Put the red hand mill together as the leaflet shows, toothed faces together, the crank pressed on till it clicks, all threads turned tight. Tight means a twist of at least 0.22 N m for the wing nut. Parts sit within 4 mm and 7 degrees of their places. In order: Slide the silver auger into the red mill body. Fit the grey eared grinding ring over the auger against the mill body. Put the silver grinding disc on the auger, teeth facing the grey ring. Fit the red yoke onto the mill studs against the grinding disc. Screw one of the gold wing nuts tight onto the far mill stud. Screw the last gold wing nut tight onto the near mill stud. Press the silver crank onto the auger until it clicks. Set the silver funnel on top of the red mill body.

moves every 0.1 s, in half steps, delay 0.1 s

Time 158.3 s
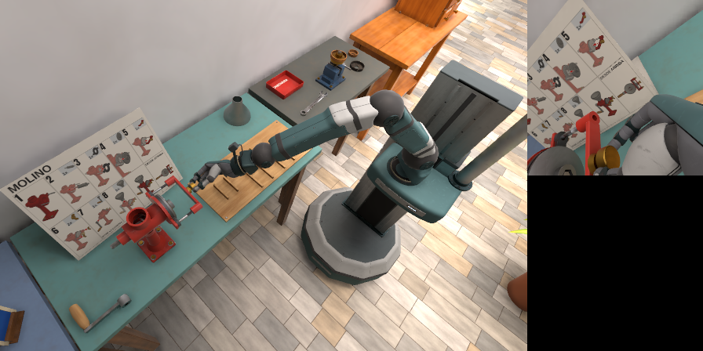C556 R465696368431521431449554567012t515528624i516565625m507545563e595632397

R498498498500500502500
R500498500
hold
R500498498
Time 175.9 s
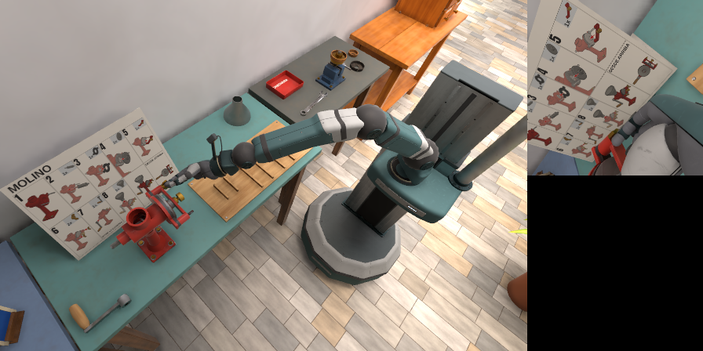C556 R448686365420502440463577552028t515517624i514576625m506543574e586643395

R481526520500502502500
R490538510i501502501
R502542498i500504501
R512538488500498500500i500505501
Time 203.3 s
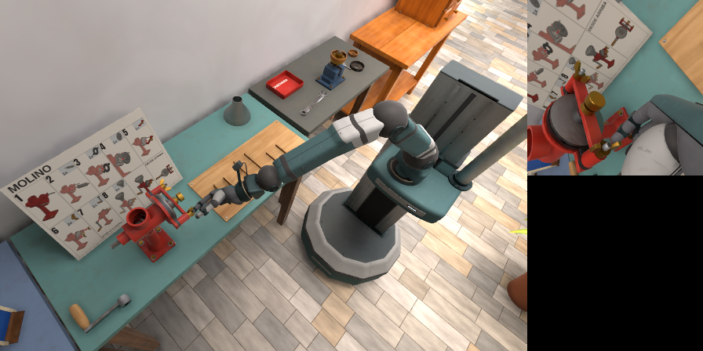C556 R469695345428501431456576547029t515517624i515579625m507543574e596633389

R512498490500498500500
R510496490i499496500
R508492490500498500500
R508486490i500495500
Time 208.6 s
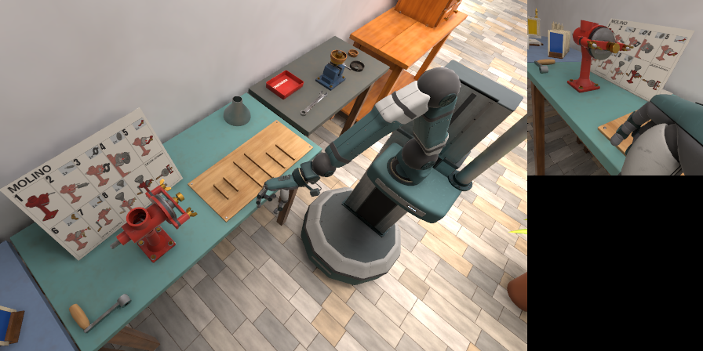C556 R525719364475586455404485525028t515517624i515576625m507543574e622612398

R500500498
R500498500500500500500
hold
Rt500498501i500504501m499500504
Rt500489502i501513502m499504520
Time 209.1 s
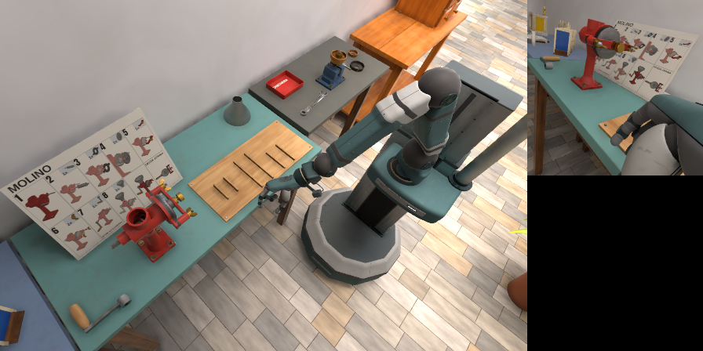C556 R526719364475586456404485524028t515517624i515576625m507543574e622612398

Rt500479501i504521501m498524542
Rt500475498i505521499m498547545
Rt500481497i505517497m499559531
Rm500539511
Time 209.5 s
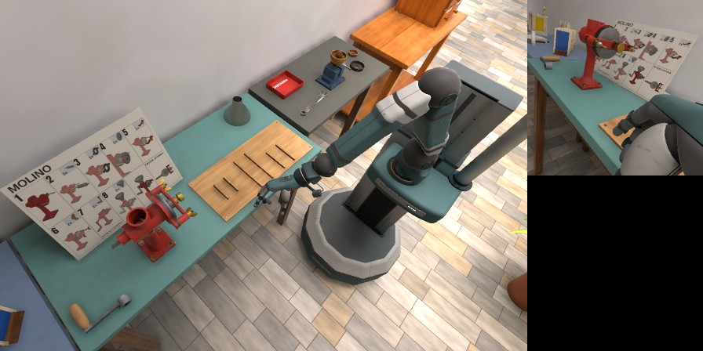C556 R526719364475586456404485524066t515498626i518597627m504562614e622612398

Rm500522501
Rm500508499
hold
B504500500
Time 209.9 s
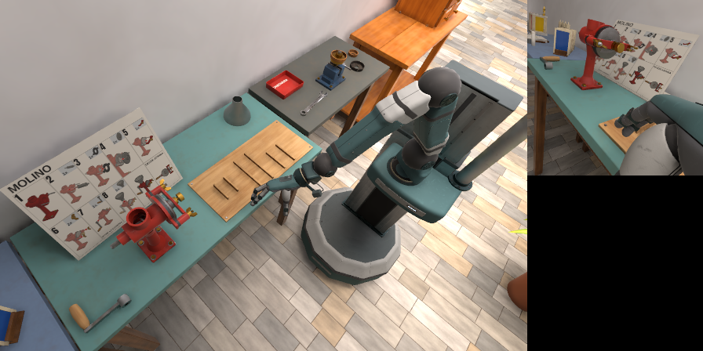C556 R526719364475586456404485524096t515488623i521605625m504604625e622612398

B511500500
R498502498 B519500500
B528500500
B536500500
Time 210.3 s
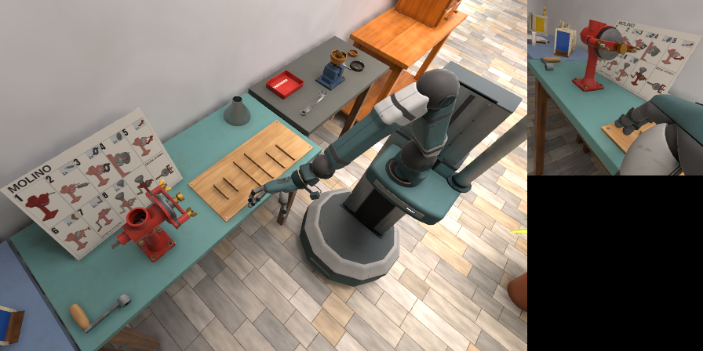C556 R522719360475586456404485524096t515488623i521605625m504606625e616612393

B543500500
B550500500
B556500500
B561500500
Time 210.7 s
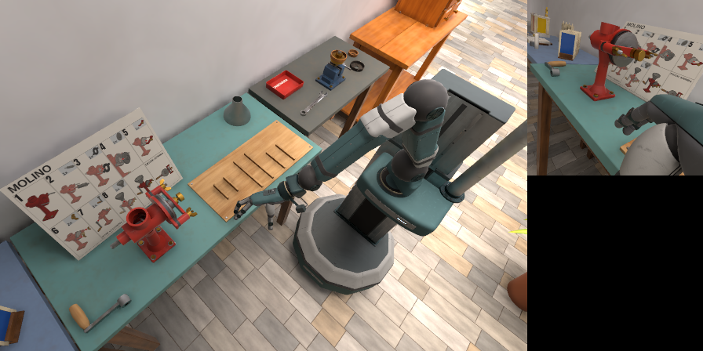C556 R508719347475586456404485524096t515488623i521605625m504606625e602612379

B566500500
B569500500
B571500500
B572500500
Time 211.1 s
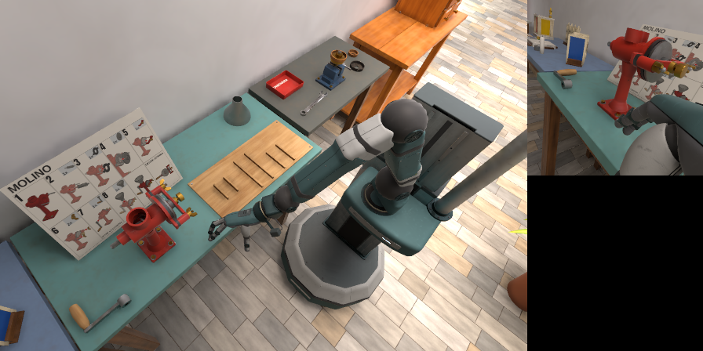C556 R491719330475586456404485524096t515488623i521605625m504606625e587612364

B573500500
B573500500
B571500500
B568500500
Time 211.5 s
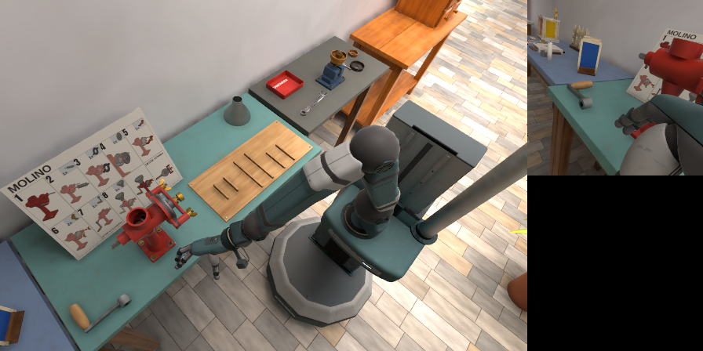C556 R466719306475586456404485524096t515488623i521605625m504606625e560612337

B564500500
B559500500
B554500500
B548500500
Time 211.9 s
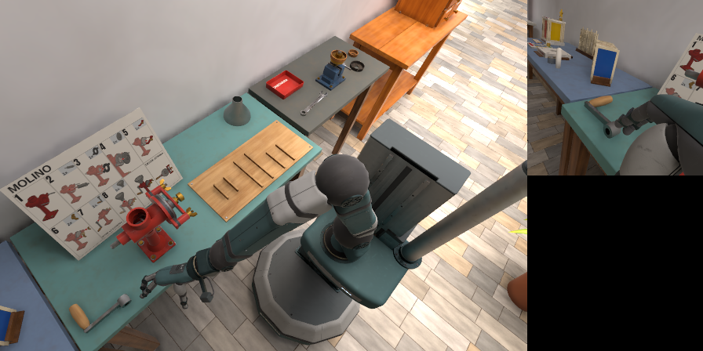C556 R448719287475586456404485524096t515488623i521605625m504606625e542612319

B541500500
B533500500
B525500500
B517500500
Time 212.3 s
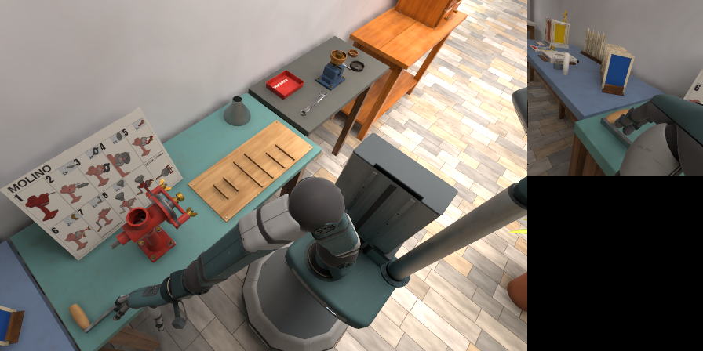C556 R437719276475586456404485524096t515488623i521605625m504606625e533612311

B509500500
hold
hold
hold
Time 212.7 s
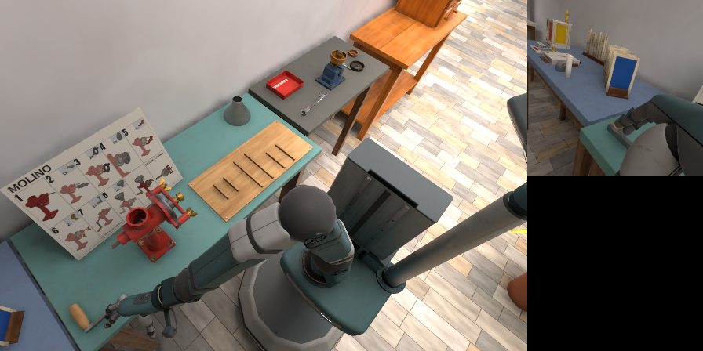C556 R434719273475586456404485524096t515488623i521605625m504606625e530612307

hold
R477504518500506500500t500508501i500492501m500491500
R456508536498510500500t500511501i500488501m500487500
R440512550498514500500t500515501i500489500m500488500
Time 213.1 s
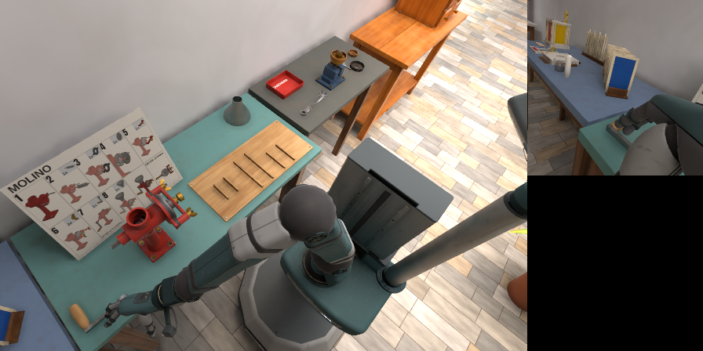C556 R432719274475586456404484525096t515489623i521603625m504605625e529613307

R437510554498516500500t500513500m500488500
R439510554498514500500t500512500i500493499m500488500
R446510548498512502500t500513500i500489500m500488500
R455508541498510502500t500513500i500488500m500488500
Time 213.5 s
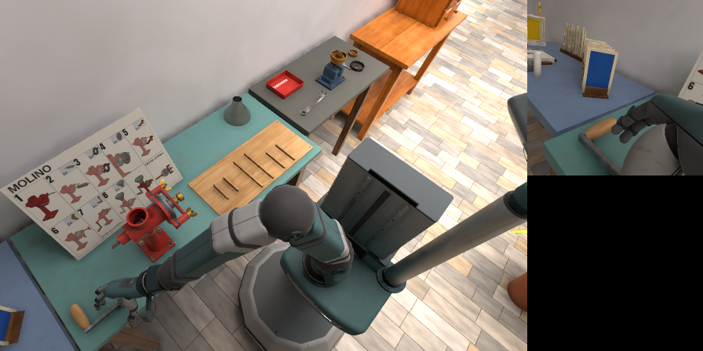C556 R419721285471586458407485535068t515506624i521591625m504588625e521617309

R465506533498508502500t500511500i500488500m500488500
R479502520t500504500m500494500
Rt500502500i500497500m500499500
Rt500502500i500496500m500497500
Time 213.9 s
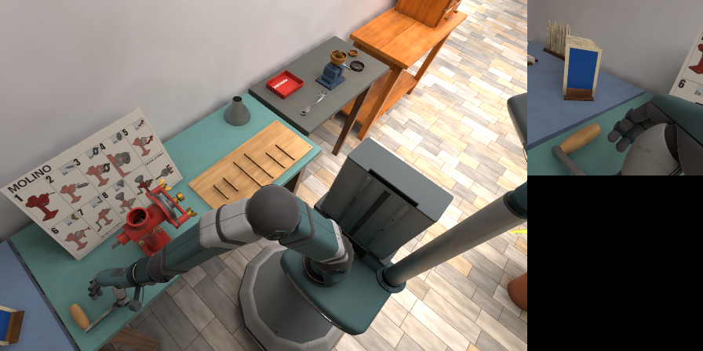C556 R412723291467585458410485540042t515519624i521576625m504574625e516620311

R500500502t500503500i500496500
Rt500501500i500498500m500499500
Rt501507499i500495499m500498500
R503508493t500503500i500497500
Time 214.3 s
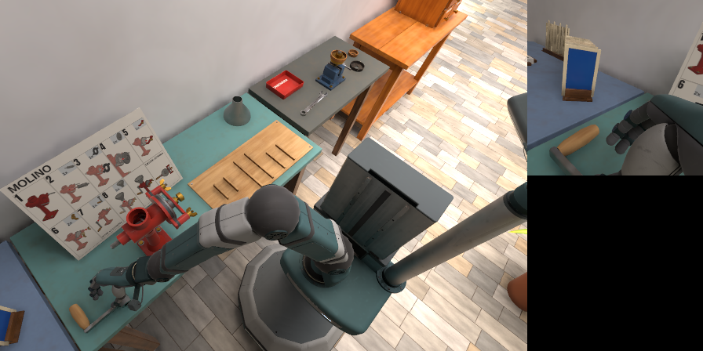C556 R411723291467585459410484540037t515521624i521572625m504572625e516620311

R507522481500496500500t501508498i500494499m500496499
R508534474t500498500i500501500m500499500
R506540479500496498500m500501500
R504536489
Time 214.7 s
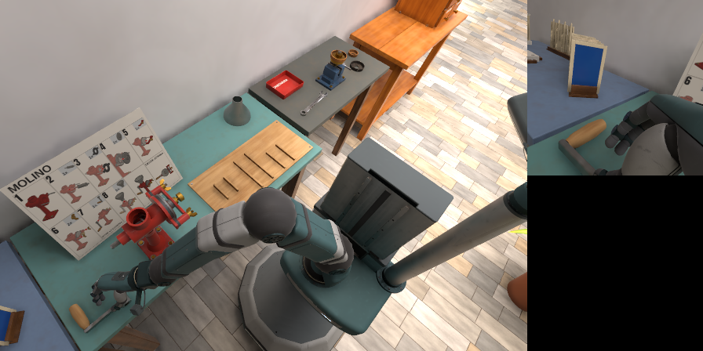C556 R413728288468585458409485538029t516525623i521569625m504570625e512623309

R501530496t500499501i500501501m500500501
R500518498t500504500i500497500m500496500
R500510498t500504500i500496500m500495500
R500504500t500505500i500495500m500494500
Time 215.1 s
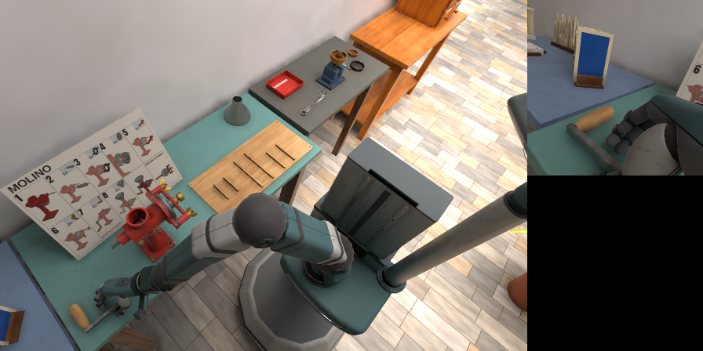C556 R413733287469585457408485537032t515523624i521570625m504570626e510625309

Rt500504500i500496500m500495500
Ri500496500m500495500
Rt500504500i500495500m500495500
Rt500504500i500495500m500495500
